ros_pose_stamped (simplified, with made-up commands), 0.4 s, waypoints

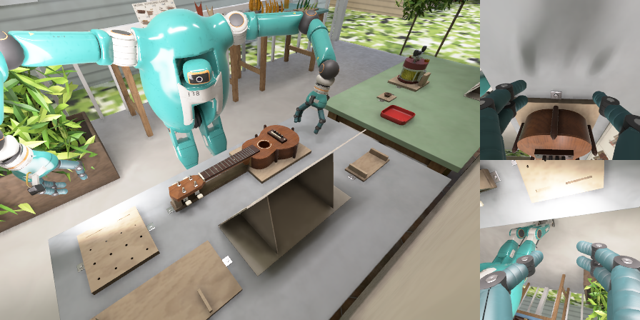R 360 -524 168, -26 27 -93, -10 -96 -26, 45, tips 0 -32 145, 12 30 146, -12 30 146. L 427 344 57, 1 -28 -96, 100 5 -1, 89, tips 0 54 145, 12 -53 147, -12 -53 147. Base. Camera 995 -347 646, -63 38 -68, 54 84 -3
right_pose: {position: {x: 0.3603, y: -0.5240, z: 0.1680}, orientation: {x: -0.981, y: 0.033, z: 0.136, w: 0.135}}
right_gripper: {position: 0.0450}
right_thumb: {thumb_x: 0.0000, thumb_y: -0.0317, thumb_z: 0.1450}
right_index: {index_x: 0.0115, index_y: 0.0303, index_z: 0.1464}
right_middle: {middle_x: -0.0115, middle_y: 0.0305, middle_z: 0.1464}
left_pose: {position: {x: 0.4265, y: 0.3438, z: 0.0566}, orientation: {x: 0.682, y: 0.717, z: -0.102, w: 0.101}}
left_gripper: {position: 0.0895}
left_thumb: {thumb_x: 0.0000, thumb_y: 0.0538, thumb_z: 0.1453}
left_index: {index_x: 0.0115, index_y: -0.0529, index_z: 0.1467}
left_middle: {middle_x: -0.0115, middle_y: -0.0526, middle_z: 0.1466}
base: {forward: 0.0000, left: 0.0000, turn_left: 0.000}

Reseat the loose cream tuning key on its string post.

finished: true
